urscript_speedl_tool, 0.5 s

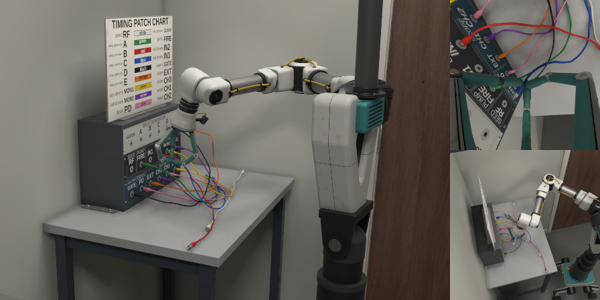R -163 530 1739, -28 95 12, 19 18 -97, 6, tips 0 -11 166, 4 6 166, -6 8 166. Base. Camera 656, 1 26 97, 100 -2 0

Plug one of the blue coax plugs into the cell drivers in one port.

speedl(in_tool([0.001, -0.127, 0.071, 0.21, -0.03, 0.42]), a=5)
rq_move(255)
set_thumb([0.000, 0.000, 0.000])
set_index([0.000, 0.000, 0.000])
set_middle([0.000, 0.000, 0.000])
set_base([0.000, 0.000, 0.000])
